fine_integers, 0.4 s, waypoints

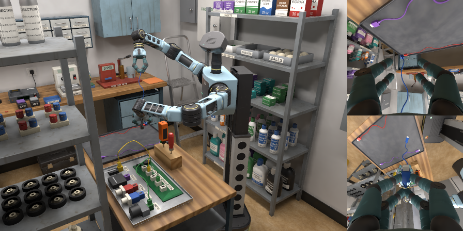R 509 -78 447, 0 43 -90, -100 0 0, 10, tips 18 -11 129, 19 15 130, -19 3 132, -19 -6 132. L 511 90 187, 0 -73 -68, 100 0 0, 49, tips 18 32 131, 19 -33 131, -19 -32 131, -19 31 131. Base. Camera 444 1620 884, -7 -91 -40, -100 9 -2
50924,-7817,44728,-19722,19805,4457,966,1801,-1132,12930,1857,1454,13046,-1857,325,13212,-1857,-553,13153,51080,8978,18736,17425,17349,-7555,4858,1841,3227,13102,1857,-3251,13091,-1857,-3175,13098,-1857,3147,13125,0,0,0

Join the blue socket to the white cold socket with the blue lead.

50980,-8071,44856,-19775,19871,4413,0,1815,1871,11028,1857,-3011,9364,-1857,-4217,8538,-1857,3969,8695,51103,8990,18743,17422,17353,-7562,4867,1838,3269,13116,1857,-3311,13083,-1857,-3191,13110,-1857,3184,13129,-3,14,-1
